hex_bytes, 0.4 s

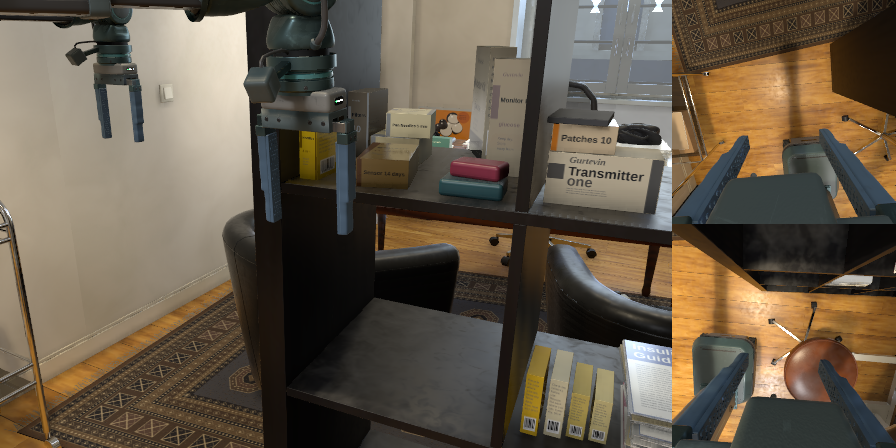R -30 187 601, 3 100 5, 88 0 -48, 80. L -429 188 1153, 0 100 0, 88 0 -48, 80. Camera 1308, 0 31 95, 100 0 0

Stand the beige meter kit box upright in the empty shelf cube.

A4C8F9788811B4B7C8000800800800800800800000
